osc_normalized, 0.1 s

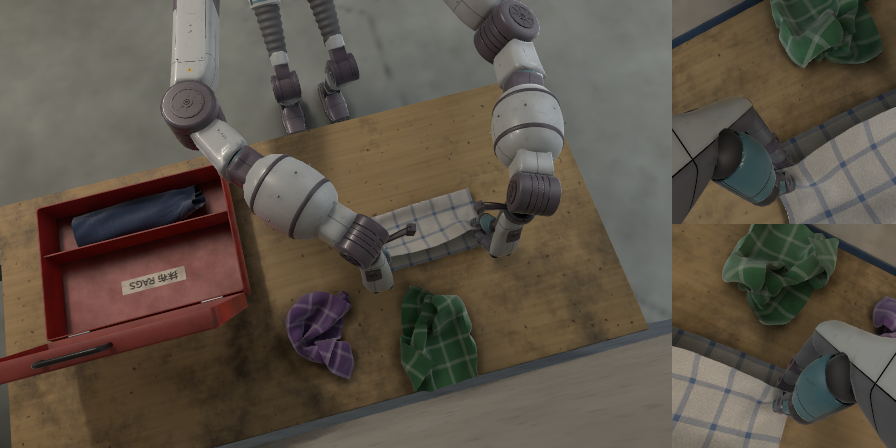R 917 -45 839, -51 19 -84, 83 -12 -54, 0, tips 23 51 154, 29 66 156, 7 58 154. L 923 207 836, -54 -12 -83, -84 1 54, 0, tips 21 -48 153, 30 -63 155, 5 -58 153. Base. Camera 1165 -187 2020, -29 6 -96, 30 95 -4

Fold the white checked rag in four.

[0.000, 0.000, 0.000, 0.000, 0.000, 0.000, 1.00, 0.000, 0.000, 0.000, 0.000, 0.000, 0.000, 0.000, 0.000, 0.000, 0.003, -0.003, -0.002, 0.000, 0.000, 0.000, 1.00, 0.000, 0.000, 0.000, 0.000, 0.000, 0.000, 0.000, 0.000, 0.000, 0.000, 0.000, 0.000]
